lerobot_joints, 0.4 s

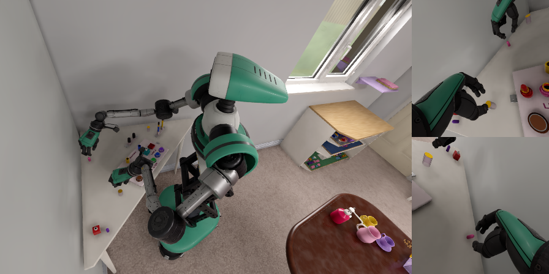R joints 45 15 -23 46 59 -60 -73, 621 -172 81, 17 -4 -98, 42 91 3, 24, tips 15 27 124, 24 67 126, 6 66 125, -10 40 66, -21 39 60. L joints 61 35 -96 109 16 -72 86, 436 45 103, 5 2 -100, -100 6 -5, 24, tips 15 -28 125, 24 -67 126, 6 -66 125, -10 -40 66, -21 -39 60. Torso joints 355. Base. Camera 292 571 1019, -28 -66 -70, -96 16 23
{"right_j1.pos": 44.7, "right_j2.pos": 14.8, "right_j3.pos": -23.3, "right_j4.pos": 46.4, "right_j5.pos": 59.3, "right_j6.pos": -59.6, "right_j7.pos": -73.0, "right_grip.pos": 25, "right_thumb_x.pos": 15.1, "right_thumb_y.pos": 27.3, "right_thumb_z.pos": 124.1, "right_index_x.pos": 23.9, "right_index_y.pos": 66.6, "right_index_z.pos": 125.7, "right_middle_x.pos": 6.3, "right_middle_y.pos": 66.5, "right_middle_z.pos": 125.4, "right_ring_x.pos": -9.8, "right_ring_y.pos": 40.3, "right_ring_z.pos": 66.1, "right_little_x.pos": -21.2, "right_little_y.pos": 39.1, "right_little_z.pos": 59.5, "left_j1.pos": 60.5, "left_j2.pos": 35.4, "left_j3.pos": -95.7, "left_j4.pos": 108.8, "left_j5.pos": 16.5, "left_j6.pos": -71.6, "left_j7.pos": 86.1, "left_grip.pos": 25, "left_thumb_x.pos": 14.6, "left_thumb_y.pos": -27.5, "left_thumb_z.pos": 124.6, "left_index_x.pos": 24.1, "left_index_y.pos": -66.6, "left_index_z.pos": 125.8, "left_middle_x.pos": 6.3, "left_middle_y.pos": -66.0, "left_middle_z.pos": 125.0, "left_ring_x.pos": -9.6, "left_ring_y.pos": -40.5, "left_ring_z.pos": 65.7, "left_little_x.pos": -21.1, "left_little_y.pos": -39.0, "left_little_z.pos": 59.7, "t1.pos": 354.9, "forward.pos": 0.0, "left.pos": 0.0, "turn_left.pos": 0.0}

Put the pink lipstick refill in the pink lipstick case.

{"right_j1.pos": 47.4, "right_j2.pos": 10.4, "right_j3.pos": -22.4, "right_j4.pos": 35.6, "right_j5.pos": 58.8, "right_j6.pos": -50.3, "right_j7.pos": -75.5, "right_grip.pos": 25, "right_thumb_x.pos": 15.2, "right_thumb_y.pos": 27.1, "right_thumb_z.pos": 124.5, "right_index_x.pos": 23.9, "right_index_y.pos": 66.6, "right_index_z.pos": 125.3, "right_middle_x.pos": 6.3, "right_middle_y.pos": 66.6, "right_middle_z.pos": 125.0, "right_ring_x.pos": -9.8, "right_ring_y.pos": 40.3, "right_ring_z.pos": 66.7, "right_little_x.pos": -21.2, "right_little_y.pos": 38.8, "right_little_z.pos": 59.1, "left_j1.pos": 64.6, "left_j2.pos": 48.8, "left_j3.pos": -98.6, "left_j4.pos": 110.8, "left_j5.pos": 22.5, "left_j6.pos": -49.1, "left_j7.pos": 68.0, "left_grip.pos": 25, "left_thumb_x.pos": 14.7, "left_thumb_y.pos": -28.1, "left_thumb_z.pos": 124.7, "left_index_x.pos": 24.0, "left_index_y.pos": -65.9, "left_index_z.pos": 125.8, "left_middle_x.pos": 6.3, "left_middle_y.pos": -66.1, "left_middle_z.pos": 125.0, "left_ring_x.pos": -9.6, "left_ring_y.pos": -40.1, "left_ring_z.pos": 65.1, "left_little_x.pos": -21.0, "left_little_y.pos": -39.1, "left_little_z.pos": 60.0, "t1.pos": 355.0, "forward.pos": 0.0, "left.pos": -0.1, "turn_left.pos": 0.0}
